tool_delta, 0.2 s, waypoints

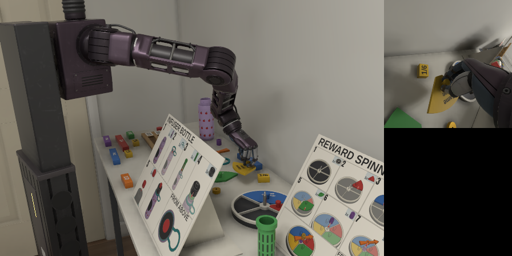R 158 515 1175, -3 100 -1, 76 2 -65, 5, tips 13 31 104, 20 50 105, 5 47 104, -9 36 47, -18 35 43. Base. Camera 596, -2 31 95, 100 5 0

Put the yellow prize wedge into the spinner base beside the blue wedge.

R500500500500500500495t501507498i499493498m500498499r500500500l500500500 B500470464
